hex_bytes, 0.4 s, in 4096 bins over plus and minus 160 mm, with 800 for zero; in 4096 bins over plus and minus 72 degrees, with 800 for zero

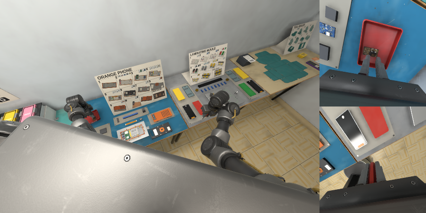R 328 700 344, 0 100 0, 99 0 11, 16. L -550 801 396, 0 100 0, -52 0 85, 17. Base. Camera 841, 0 86 51, 100 0 0

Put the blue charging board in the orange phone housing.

800800800800800800FEE87F6577437F9801832D85800800800
